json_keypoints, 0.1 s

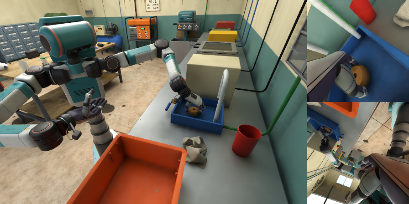R 397 86 284, -45 69 57, -53 31 -79, 92, tips 14 -6 122, 21 101 120, 4 101 123, -13 102 119, -28 99 100. L 390 596 33, -16 14 -98, -65 -76 0, 65, tips 15 -5 123, 21 -84 123, 4 -86 123, -13 -79 120, -28 -76 107. Camera 958 120 596, -78 29 -56, 37 93 -4
{"right": {"points": [450.7, 3.1, 216.0, 426.6, 68.3, 328.8, 367.5, 103.4, 239.9], "thumb": [14.5, -6.5, 121.9], "index": [21.2, 100.7, 120.0], "middle": [4.3, 101.2, 122.9], "ring": [-12.6, 101.8, 119.3], "little": [-27.8, 99.3, 99.7]}, "left": {"points": [409.2, 578.8, 150.3, 362.1, 563.5, 33.1, 417.4, 627.8, 33.2], "thumb": [14.5, -5.2, 123.5], "index": [21.1, -84.1, 122.8], "middle": [4.0, -85.8, 123.4], "ring": [-12.5, -78.9, 119.7], "little": [-28.1, -76.0, 107.5]}}

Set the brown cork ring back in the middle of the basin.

{"right": {"points": [450.9, 3.4, 215.9, 426.9, 68.5, 329.0, 367.4, 103.7, 239.5], "thumb": [14.5, -6.6, 121.9], "index": [21.2, 100.7, 120.3], "middle": [4.3, 101.5, 122.8], "ring": [-12.7, 101.8, 119.0], "little": [-27.7, 99.6, 99.9]}, "left": {"points": [409.3, 578.6, 150.1, 362.1, 563.1, 32.9, 417.7, 627.7, 33.0], "thumb": [14.5, -4.2, 123.5], "index": [20.1, -84.2, 122.7], "middle": [4.0, -86.8, 123.4], "ring": [-12.5, -79.9, 119.7], "little": [-28.1, -78.0, 107.5]}}
